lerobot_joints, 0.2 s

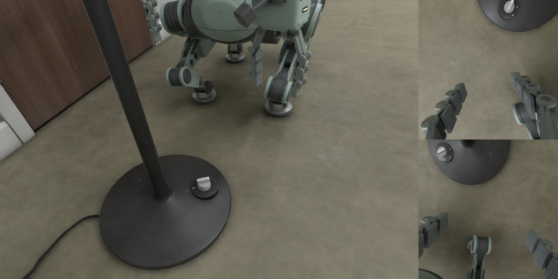R joints 27 32 -45 108 43 -103 49, 459 -145 338, 0 0 -100, 0 -100 0, 116. L joints 19 32 -39 103 35 -95 24, 464 187 276, 2 2 -100, -28 -96 -2, 74. Torso joints 26. Camera 932 283 547, -66 -37 -66, -41 91 -10
{"right_j1.pos": 27.5, "right_j2.pos": 32.2, "right_j3.pos": -45.4, "right_j4.pos": 108.3, "right_j5.pos": 42.6, "right_j6.pos": -103.0, "right_j7.pos": 49.3, "right_grip.pos": 100, "left_j1.pos": 18.7, "left_j2.pos": 32.3, "left_j3.pos": -39.4, "left_j4.pos": 102.5, "left_j5.pos": 35.1, "left_j6.pos": -95.5, "left_j7.pos": 23.8, "left_grip.pos": 64, "t1.pos": 25.5}

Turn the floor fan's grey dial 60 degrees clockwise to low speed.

{"right_j1.pos": 27.5, "right_j2.pos": 32.2, "right_j3.pos": -45.4, "right_j4.pos": 108.3, "right_j5.pos": 42.6, "right_j6.pos": -103.0, "right_j7.pos": 49.3, "right_grip.pos": 100, "left_j1.pos": 23.1, "left_j2.pos": 27.5, "left_j3.pos": -44.6, "left_j4.pos": 94.7, "left_j5.pos": 32.6, "left_j6.pos": -91.1, "left_j7.pos": 16.1, "left_grip.pos": 42, "t1.pos": 25.5}
